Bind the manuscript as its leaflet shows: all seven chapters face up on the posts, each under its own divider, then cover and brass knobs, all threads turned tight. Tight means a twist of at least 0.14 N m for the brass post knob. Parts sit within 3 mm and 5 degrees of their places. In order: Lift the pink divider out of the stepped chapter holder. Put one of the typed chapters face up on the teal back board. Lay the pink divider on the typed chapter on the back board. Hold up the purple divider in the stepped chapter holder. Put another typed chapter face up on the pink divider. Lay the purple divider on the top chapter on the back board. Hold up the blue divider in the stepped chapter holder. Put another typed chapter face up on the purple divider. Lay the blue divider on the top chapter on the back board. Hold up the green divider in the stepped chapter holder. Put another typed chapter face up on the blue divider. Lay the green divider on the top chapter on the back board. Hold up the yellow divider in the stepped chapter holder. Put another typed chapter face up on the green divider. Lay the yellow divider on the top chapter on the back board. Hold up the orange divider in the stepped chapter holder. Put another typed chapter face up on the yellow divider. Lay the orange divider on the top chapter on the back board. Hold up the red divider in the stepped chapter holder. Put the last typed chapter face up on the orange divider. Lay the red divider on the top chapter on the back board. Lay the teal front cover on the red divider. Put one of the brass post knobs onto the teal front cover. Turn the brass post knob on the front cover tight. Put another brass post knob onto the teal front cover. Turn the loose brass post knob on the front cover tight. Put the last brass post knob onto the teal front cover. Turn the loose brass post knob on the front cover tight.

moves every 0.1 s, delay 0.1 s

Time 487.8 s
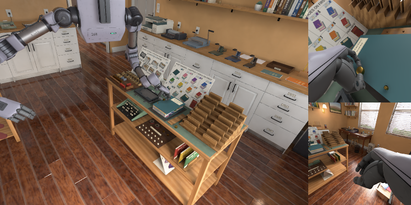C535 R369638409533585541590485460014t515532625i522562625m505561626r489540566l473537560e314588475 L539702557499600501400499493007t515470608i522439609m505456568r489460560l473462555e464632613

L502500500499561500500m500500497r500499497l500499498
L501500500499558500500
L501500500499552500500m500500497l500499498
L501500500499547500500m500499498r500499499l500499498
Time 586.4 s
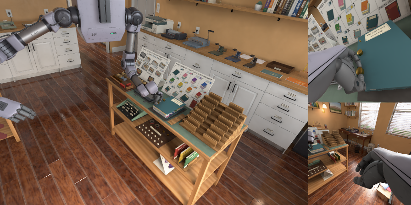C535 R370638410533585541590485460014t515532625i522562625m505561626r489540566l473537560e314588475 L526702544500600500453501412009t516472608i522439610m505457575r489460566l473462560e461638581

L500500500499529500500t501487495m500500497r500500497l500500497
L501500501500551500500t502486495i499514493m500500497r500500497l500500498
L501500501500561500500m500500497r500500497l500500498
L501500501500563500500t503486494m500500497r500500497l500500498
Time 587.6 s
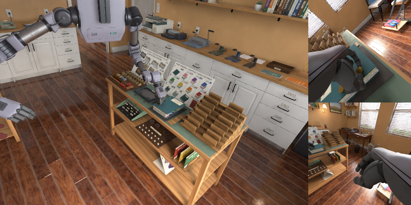C535 R369638410533585541590485460014t515532625i522562625m505561626r489540566l473537560e314588475 L527702543501600501456500590007t515470608i522440609m505456564r488458557l472461552e468627624

L501501499500559501500r500499499l500499499
L501501498500560501500
L500500498500562501500
L500500498500562502500t503487495i499512494
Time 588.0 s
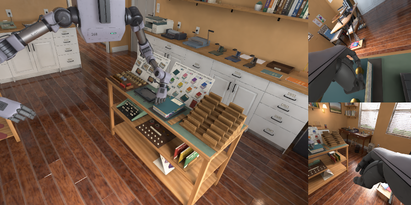C535 R369638410533585541590485460014t515532625i522562625m505561626r489540566l473537560e314588475 L527702543501600501539499592007t515470608i522440609m505455563r488457556l472460551e493623627

L500500498500544502500t501494498i499506498
L501499498500521501500t500501500i500501500
Li500500499
L501499499500499501500t499499500
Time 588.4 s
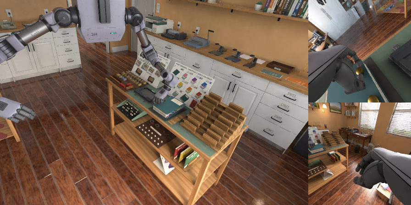C535 R369638410533585541590485460014t515532625i522562625m505561626r489540566l473537560e314588475 L526702543501600500579500561009t515472608i522439610m505455563r488457556l472460551e502626615

L501499500500482500500
L502499501501458500500t499500500i500500499
L501500503501443500500t500504499i500496500
L501500502499438500500t501509500i501490500m500501504r500502504l500502504
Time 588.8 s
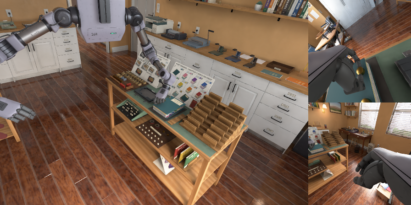C535 R369638409533585541590485459014t515532625i522562625m505561626r489540566l473537560e314588475 L527702543500600501550499586011t514472608i522438609m505455563r488457556l472460551e500624621

L500500501499439499500t501506500i501490500m500501507r500503506l500501504
L499499501499441499500t501502500i501495500m500501507r500502507l500501504
L499499500499442499500t500499500i500500501m500500506r500500506l500501505
L499500501500444499500m500500504r500500504
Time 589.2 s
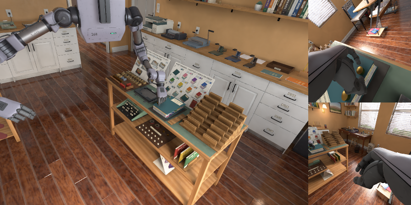C535 R369638410533585541590485459014t515532625i522562625m505561626r489540566l473537560e314588475 L527702543499600501468499595021t515478608i523428609m505457570r489460563l473461555e480624628

L498500501500442499500i500501500l500501503
L498500500501441498500
L498500499501438498500m500500501l500500501
L499500499501438498500
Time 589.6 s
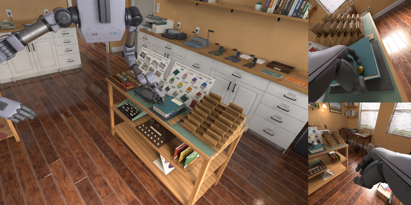C535 R369638410533585541590485459014t515532625i522562625m505561626r489540566l473537560e314588475 L527702544498600500408499539020t515478608i523430609m505457573r489460566l473463559e457630617

L500500500501438499500t501498500i500503500
L499500500501437499500t501499500i500501500
L499501499501441499500t501494499i500505498m500500498r500500499l500500499
L499501499502448500500t500499500i500501500m500499500r500500501l500501500
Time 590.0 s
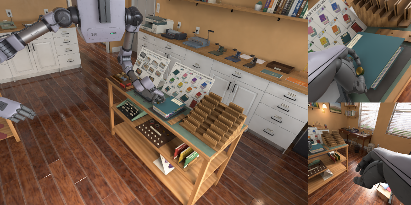C535 R369638409533585541590485459014t515532625i522562625m505561626r489540566l473537560e314588475 L526702544499600499407499463018t516477608i523431609m505457574r489460566l473462559e452635597

L499500499502459500500t500498499i500503499r500499500l500500499
L499500499501470500500t499503500i500499501m500500501r500500501l500500501
L499500500501480501500t500499501i500502501
L500500501501490501500t500497501i500504501
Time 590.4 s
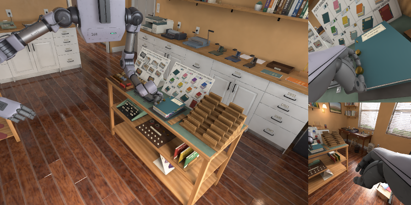C535 R370638409533585541590485459014t515532625i522562625m505561626r489540566l473537560e314588475 L526702544501600499445500416015t516475607i523434609m505456574r489460566l473463559e459638583

hold
Lt500496500i500505500
Lt500497500i500505500
Lt500499500i500499500
Lt500496498i499505497m500500499r500500499l500500499
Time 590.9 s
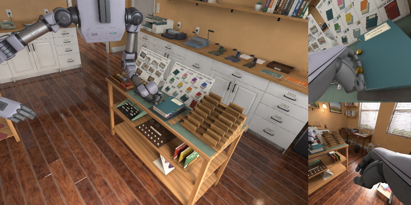C535 R370638410533585541590485459014t515532625i522562625m505561626r489540566l473537560e314588475 L526702544500600500453500412009t516471609i522439610m505456574r489460566l473463560e461638581

L500500500500509500500t501489495i499511493m500500497r500500497l500500497
L501500500500531500500t502483491i499518489
L501500501500551500500t503481490i499520487m500500497r500500497l500500497
L501500501500561500500t503479490i498521487m500500497r500500497l500500498
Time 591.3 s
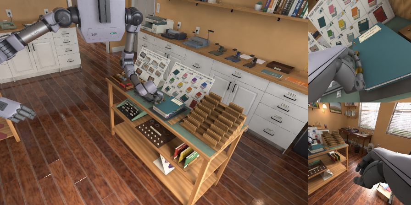C535 R370638409533585541590485460014t515532625i522562625m505561626r489540566l473537560e314588475 L526703544500600500430500429007t515470608i522439609m505456571r489460564l473463557e458638585

L502500501500562500500m500500497r500500497l500500498
L502500501499562500500m500500497r500500497l500500498
L502500501499562500500m500500497r500499497l500500498
L502500500499562500500
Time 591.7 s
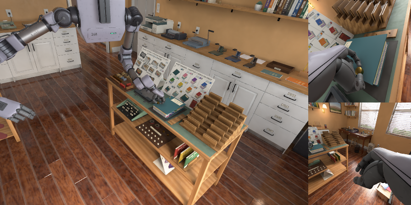C535 R369638409533585541590485460014t515532625i522562625m505561626r489540566l473537560e314588475 L527702544499600500400499509007t514470608i522440610m505456567r489460560l473463554e452634604

L502500500499560500500t504479489m500500497r500499498l500499498
L503500500499557500500
L503500499499557500500m500499498r500499498
L503500499500557500500
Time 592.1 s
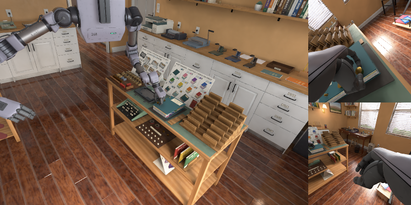C535 R369638410532585541590485460014t515532625i522562625m505561626r489540566l473537560e314588475 L527703543500600500441500581007t515470608i522440610m505456564r488459557l473462552e464628622

L502500498500556500500m500499499r500499499l500499499
L502500498500557501500
L502501498500560501500
L501500497500561501500
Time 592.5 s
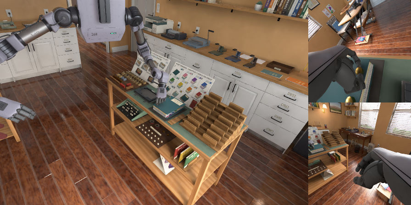C535 R369638410533585541590485460014t515532625i522562625m505561626r489540566l473537560e314588475 L527703543501600501509499600008t515470608i522440609m505455563r488458556l472461551e488623628

L501500497500561501500t503481491i499518489l500499499
L501500497499542501500t501492497i499508496l500499500
L501500497500520501500t499500500i500501500l500501500
L501499499t499501500i500499500l500501501
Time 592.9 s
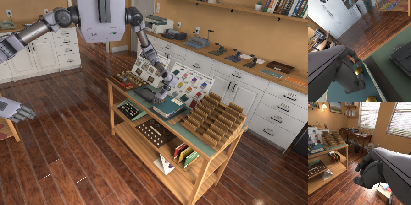C535 R369638409533585541590485460014t515532625i522562625m505561626r489540566l473537560e314588475 L527703542501600499576500565008t516470608i522440610m505455563r488458556l472460551e501626616

L501499499501498501500t500499500i500501500
L501499501500479500500t500499500i500500499
L501499502500456500500t500501499i500499499
L500499503500443500500t500505500i501495499
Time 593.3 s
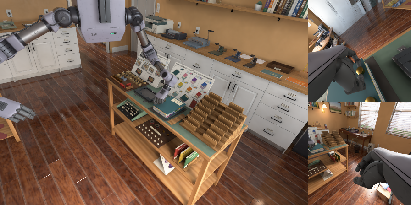C535 R370638409533585541590485460014t515532625i522562625m505561626r489540566l473537560e314588475 L527702542501600500566499575010t515472609i522438610m505455563r488458556l472461552e501625617

L501499501499438500500t500508500i501491500m500501505r500502504l500501503
L500499500499440499500t500505500i501491499m500500506r500501505l500501505
L499499501499441499500t500501500i500496500m500500506r500500506l500501505
L498499501499443499500m500500506r500501506l500501504
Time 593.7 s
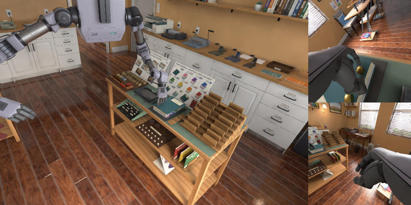C535 R370638410533585541590485459014t515532625i522562625m505561626r489540566l473537560e314588475 L527702543499600501485499599021t515478608i523429609m505456568r488459560l473462556e486623628

L499500501500444499500i500502501m500501505l500500503
L499500500500443499500r500501503l500500502
L499500500501441498500
L498500500501438498500
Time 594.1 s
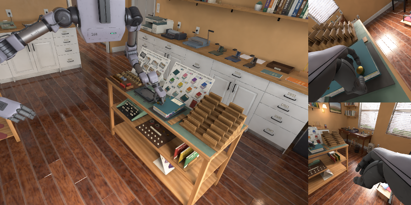C535 R369638410533585541590485459014t515532625i522562625m505561626r489540566l473537560e314588475 L527702544498600500417499556019t516477608i523430610m505456574r489460566l473462559e462629620

L498500499501439498500
L499500499501438499500t500498500i500502500
L499501499501437499500t500497499i500504498
L499501499501441499500t499500500i500501500
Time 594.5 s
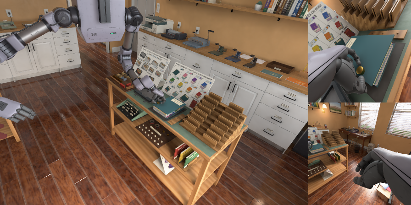C535 R369638410533585541590485459014t515532625i522562625m505561626r489540566l473537560e314588475 L526702544499600499402499483019t516477608i523431610m505456574r489460566l473462559e451634601

L499500499501450500500t500501500i500501500
L499500500501461500500t501495499i500506498m500500499r500500498l500500499
L499500500502472500500t501500500i500500501m500500501r500500501l500500501
L499500500502481501500t500497501i500501501m500500501r500500501l500500501
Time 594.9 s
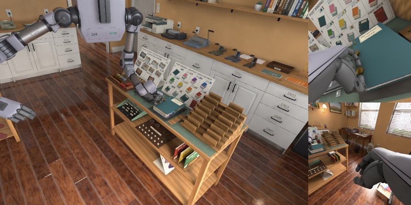C535 R370638409533585541590485459014t515532625i522562625m505561626r489540566l473537560e314588475 L526702544501600499442499418013t516474608i522436608m505456573r489460565l473462559e458638585

L500500499501490501500t500497501i500503501r500500501
hold
Lt500496500i500505500
Lt500501500i500501500
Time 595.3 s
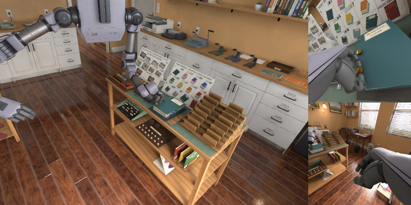C535 R369638410533585541590485460014t515532625i522562625m505561626r489540566l473537560e314588475 L526702543500600500453500412010t516471609i522438610m505456574r489460566l473462560e461638581

Lt500493497i499508496m500500498r500500498l500500498
Lt502484492i499515490m500500497r500500497
Lt503479489i499520487m500500497r500500497l500500497
L500500500500502500500t503480490m500500497r500500497
L500500501500522500500t504479490i499520487m500500497r500500497l500500498
L501500502499546500500m500500497r500500497l500500498
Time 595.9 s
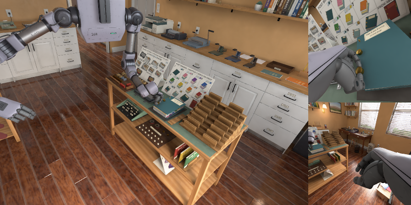C535 R370638409533585541590485459014t515532625i522562625m505561626r489540566l473537560e314588475 L526703543500600500452500412007t514469608i522439609m505456571r489460563l473462557e461638581

L501500502499558500500m500500497r500500497l500500498
L501500502500561500500m500500497r500499497l500500498
L502500501500563500500
L502500501500563500500m500500497r500499498l500499498
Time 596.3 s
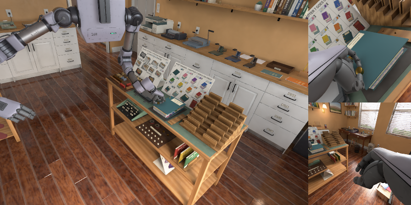C535 R369638409533585541590485460014t515532625i522562625m505561626r489540566l473537560e314588475 L527703544499600500406500467006t513469608i522440609m505456567r489460559l473462555e452635596

L502500500499562500500
L502500500499559500500
L502500500499557500500t506479489m500499498r500499499l500499498
L502500499499557500500
